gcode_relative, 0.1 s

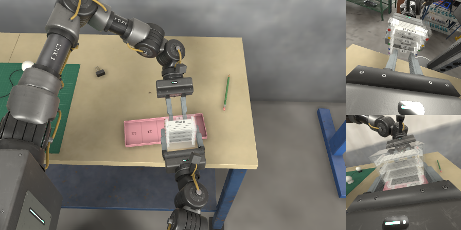R 440 382 148, -15 99 0, 99 15 0, 90. L 433 430 148, 14 -90 -42, -99 -15 0, 30. Camera 427 -140 1009, -1 56 -83, 100 2 0

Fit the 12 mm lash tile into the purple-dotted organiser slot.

T1 G91 G1 X0.0 Y0.0 Z0.0 A0.0 B0.0 C0.0 S79.8
T2 G91 G1 X0.9 Y-3.1 Z0.8
